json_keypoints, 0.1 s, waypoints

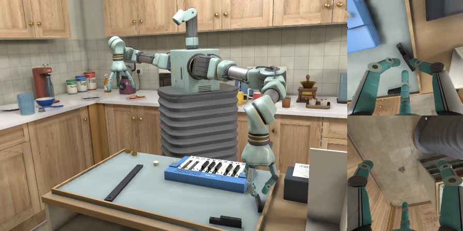R 375 -252 277, 0 0 -100, 0 100 0, 142, tips 0 -82 147, 71 41 147, -71 41 147. L 129 767 63, 0 0 -100, -89 45 0, 26, tips 0 21 147, 18 -10 146, -18 -10 146. Base. Camera 618 1488 505, -30 -93 -23, -95 32 -4
{"right": {"points": [374.9, -252.0, 396.8, 374.6, -332.9, 276.7, 374.6, -170.8, 276.9], "thumb": [0.0, -81.8, 146.7], "index": [70.7, 40.8, 146.7], "middle": [-70.7, 40.8, 146.7]}, "left": {"points": [129.2, 767.1, 182.9, 108.8, 777.3, 62.9, 149.5, 756.7, 62.9], "thumb": [0.0, 21.4, 146.9], "index": [18.0, -10.2, 146.3], "middle": [-17.5, -10.2, 146.5]}, "base": [0.0, 0.0, 0.000]}

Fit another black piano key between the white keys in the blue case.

{"right": {"points": [374.6, -252.5, 396.9, 374.4, -333.3, 276.7, 374.4, -171.2, 277.0]}, "left": {"points": [130.6, 767.7, 161.1, 110.3, 778.1, 41.1, 150.4, 757.3, 41.0], "thumb": [0.0, 21.5, 146.9], "index": [17.5, -10.3, 146.4], "middle": [-17.9, -10.3, 146.6]}, "base": [0.1, -0.2, 0.000]}
